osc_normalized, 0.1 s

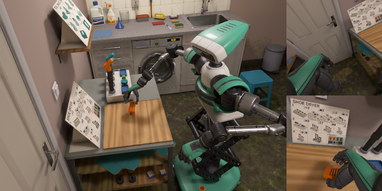R 522 -222 112, 17 40 -90, 92 -40 -1, 60, tips 15 9 124, 21 84 126, 4 85 125, -12 85 122, -28 87 110. L 336 422 230, 1 -20 -98, -100 -3 0, 29, tips 15 -16 125, 15 -77 126, 7 -44 74, -10 -41 66, -21 -39 59. Base. Camera 620 1111 1118, -11 -81 -58, -98 18 -6

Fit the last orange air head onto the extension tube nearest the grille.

[0.002, -0.006, -0.002, 0.000, 0.000, 0.000, -0.26, 0.000, 0.000, 0.000, 0.000, 0.000, 0.000, 0.000, 0.000, 0.000, 0.000, 0.000, 0.000, 0.000, 0.000, 0.000, 0.000, 0.000, 0.000, 0.000, 0.000, 0.000, 0.39, 0.000, 0.000, 0.000, 0.000, 0.000, 0.000, 0.000, 0.000, 0.000, 0.000, 0.000, 0.000, 0.000, 0.000, 0.000, 0.000, 0.000, 0.000]
